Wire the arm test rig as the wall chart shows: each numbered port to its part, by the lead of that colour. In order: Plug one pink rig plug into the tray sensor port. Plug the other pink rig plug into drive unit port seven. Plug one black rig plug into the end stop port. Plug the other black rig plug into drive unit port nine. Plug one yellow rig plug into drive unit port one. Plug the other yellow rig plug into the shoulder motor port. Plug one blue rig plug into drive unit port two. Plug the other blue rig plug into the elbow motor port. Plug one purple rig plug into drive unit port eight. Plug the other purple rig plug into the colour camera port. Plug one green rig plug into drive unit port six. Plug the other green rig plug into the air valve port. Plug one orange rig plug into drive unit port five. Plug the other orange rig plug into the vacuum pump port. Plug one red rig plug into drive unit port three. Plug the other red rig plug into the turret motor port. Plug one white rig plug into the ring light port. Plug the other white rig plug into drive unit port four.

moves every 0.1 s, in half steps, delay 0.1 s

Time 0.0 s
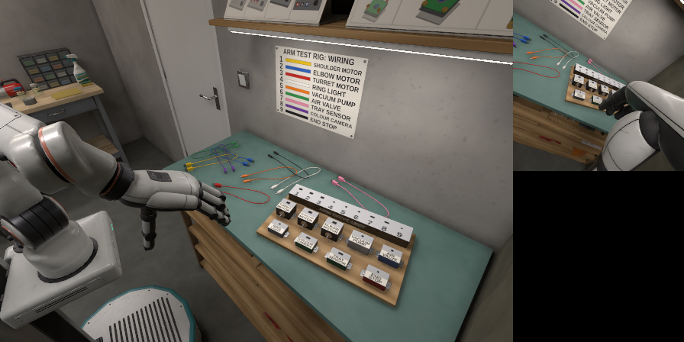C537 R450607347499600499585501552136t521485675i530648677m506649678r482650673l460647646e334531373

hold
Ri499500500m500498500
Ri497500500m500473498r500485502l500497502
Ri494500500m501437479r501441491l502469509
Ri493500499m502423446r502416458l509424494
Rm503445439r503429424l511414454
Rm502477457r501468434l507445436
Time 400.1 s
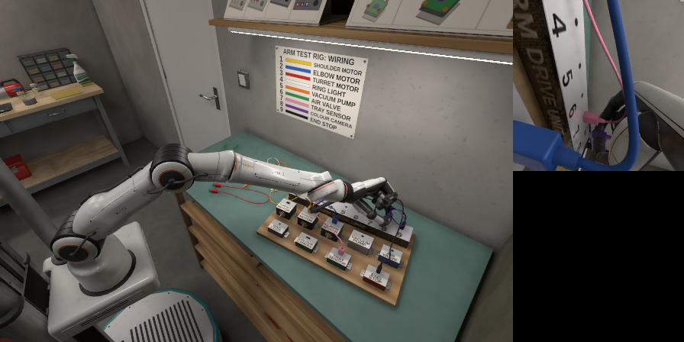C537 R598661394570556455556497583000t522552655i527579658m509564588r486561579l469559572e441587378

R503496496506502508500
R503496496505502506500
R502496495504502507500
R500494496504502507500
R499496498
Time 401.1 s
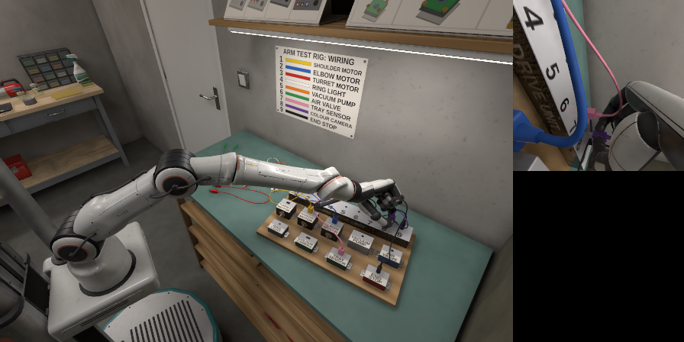C537 R599661392564564457557497582000t522552655i526579658m509564589r486561579l469559572e443590376

R497502499
R497502499
hold
R498500501
R495500503
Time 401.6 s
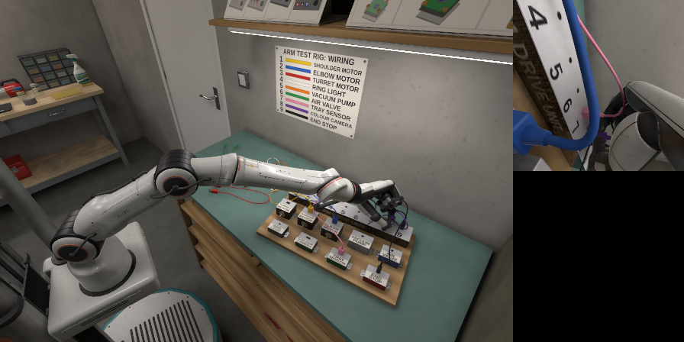C537 R599662392564564457557497582000t522552655i526579658m509564589r486561579l469559572e443590376

R494500505
R492496506
R492498506
R495498507
R495498507502500499500
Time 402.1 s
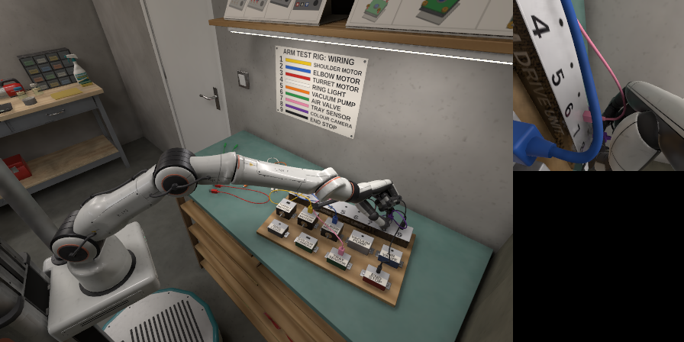C537 R598662393564564457557497582000t522552655i526579658m509564589r486561579l469559572e443589377

R493496508
R493496508500498500500
R493498508
R492498506
R490498507
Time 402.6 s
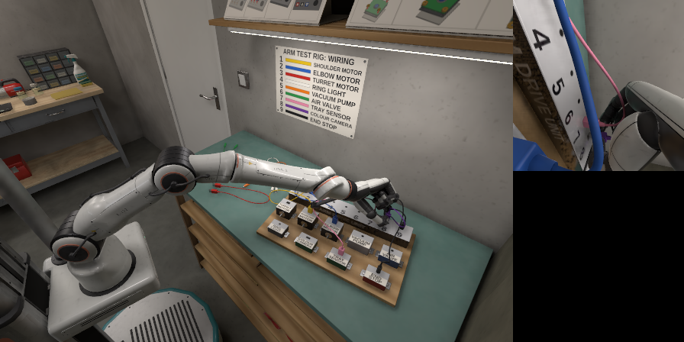C537 R597663395564564458557497582000t522552655i526579658m509564589r486561579l469559572e442588377

R492496506
R497498499
R503498492
R503498489
R504496491
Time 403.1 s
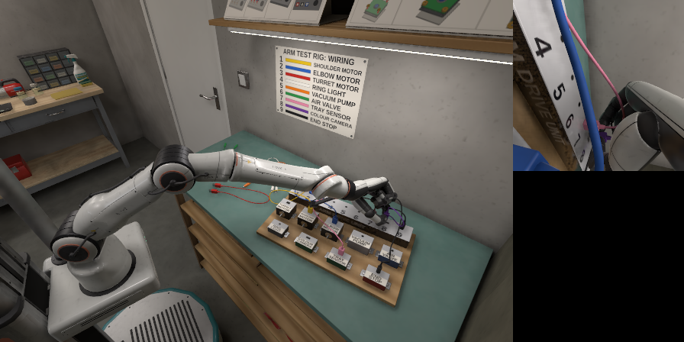C537 R597663396564564458557497582000t522552655i526579658m509564589r486561579l469559572e442588378

R503496492
R503498492
hold
hold
hold
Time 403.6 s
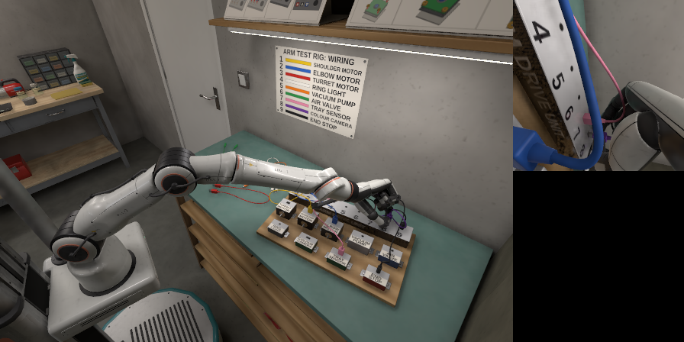C537 R598663394564565458557497582000t522552655i526579658m509564589r486561579l469559572e442589377

hold
hold
R497498499502502504500
R497498499505502506500
R498500501506502508500
R498502501507504510500
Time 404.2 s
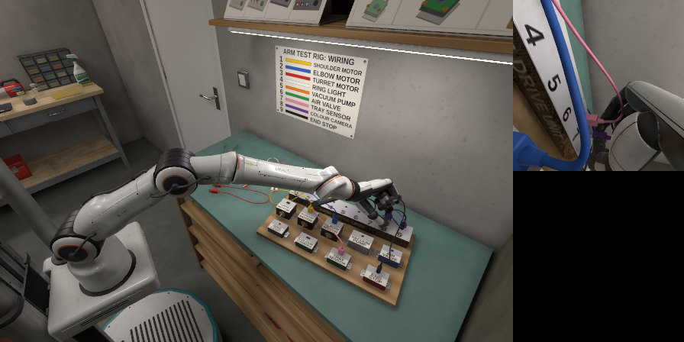C537 R598663394562567459558497582000t522552655i526579658m509564589r486561579l469559572e443590377

R500500500507504510500
R500500500506502511500t504512495i502488494
R498502501504502507500t504513495i502487493
R497504499t505515493i503485491
R496508500t505517492i503483490
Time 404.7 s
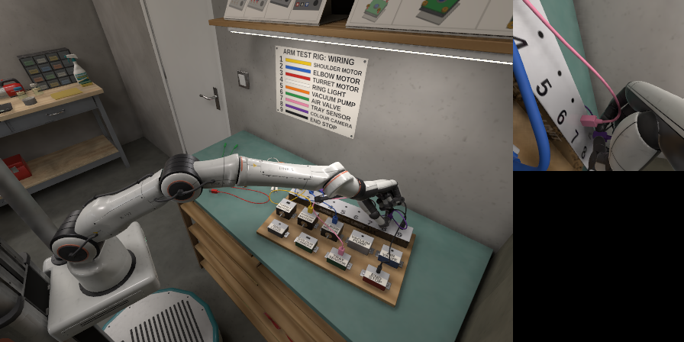C537 R598663394555574461560498580000t521552655i526579658m509564589r486561579l469559572e445594376

R496510500t506519491i504481489
R496512502t506521489i504479487
R496514500t507522488i505478486
R496514500t507522489
R498498501500500500500
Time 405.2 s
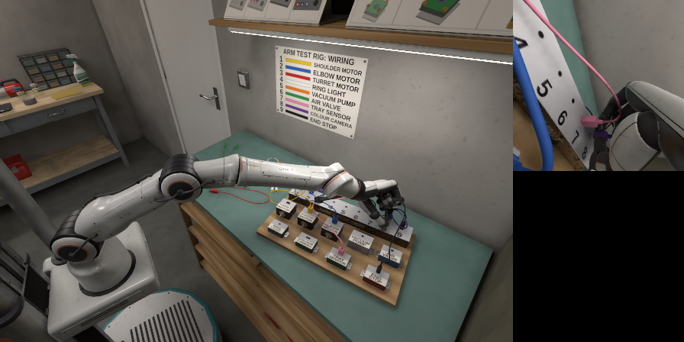C537 R598664394555574461561497580000t520553654i526579658m509564589r486561579l469559572e445594376

hold
hold
hold
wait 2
R497498499
R494502497
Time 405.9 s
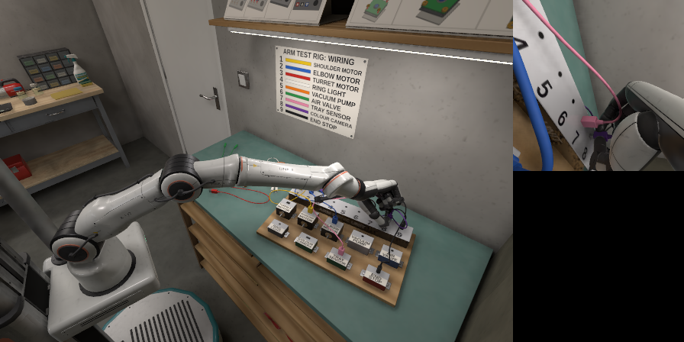C537 R598664394555574461560497580000t520553654i526579658m509564589r486561579l469559572e445594377

R493504495t507519491i504481488
R493506495t507518492i504482489
R495508494t507520490i504480487
R496510493t507522489i505478486
R497514495
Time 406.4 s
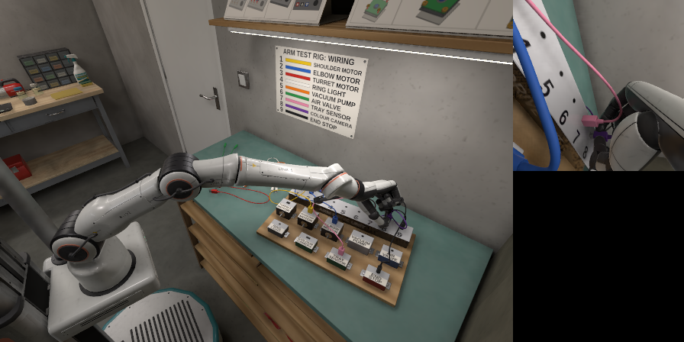C537 R598664394555574461560496580000t520553654i526580658m509565589r486561579l469559572e445593376

R496516497
R495516496
R493516495
R494518492
R496520493
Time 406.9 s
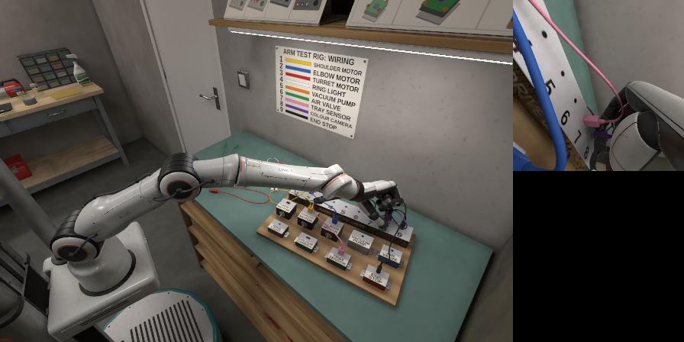C537 R598664394556574461561496579000t520553654i526580658m509565589r486561579l469559572e445593376

R496522493
R495524496
R496526497
hold
hold
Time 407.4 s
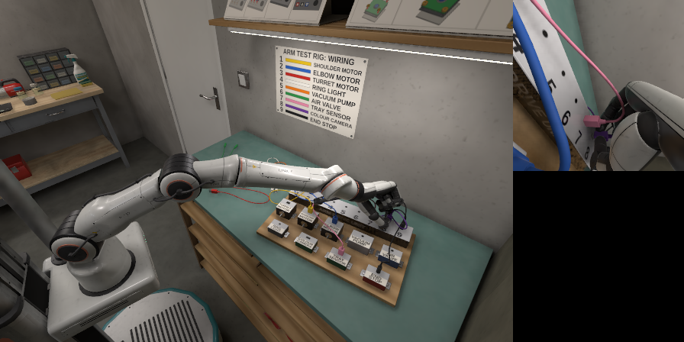C537 R598665394556574461561496579000t519553654i526580658m509565589r486561579l469559572e445594376

R496508497
R499494498500500500500
R499488498
R499484498
R499482498
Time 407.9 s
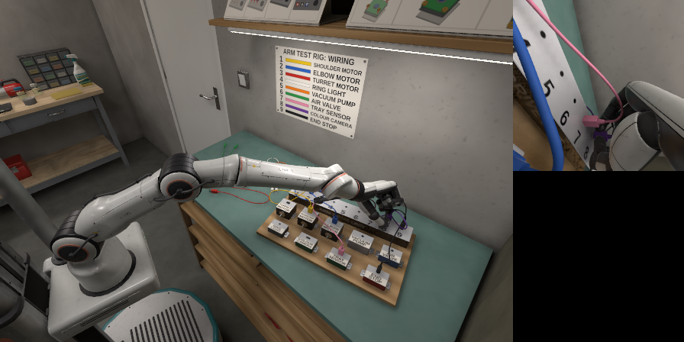C537 R598664394555574461561496579000t520553654i526580658m509565589r486561579l469559572e445593376

R497486499t507520490i505479487
R497494499t506516492i503483490m500500499l500501499
Rt506511495i503487493m500500498r500501499
R497498499t505510496i502488494m500500499
Rl501500500
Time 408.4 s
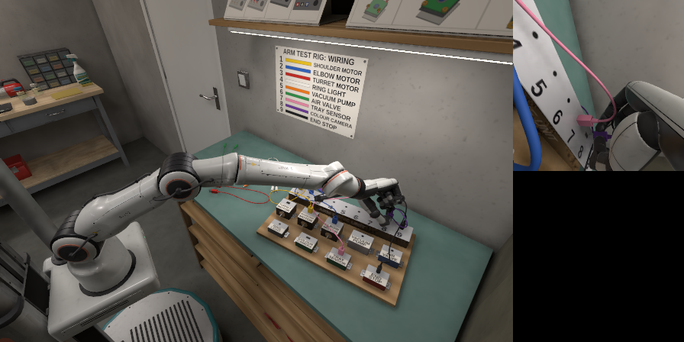C537 R598662394556574461561496579000t521553655i526580658m509565588r486562578l468560571e444593376

Rm500500501r500500501l501499501
hold
hold
R499496498496498497500
R500496496495498496500
R500496496495498496500
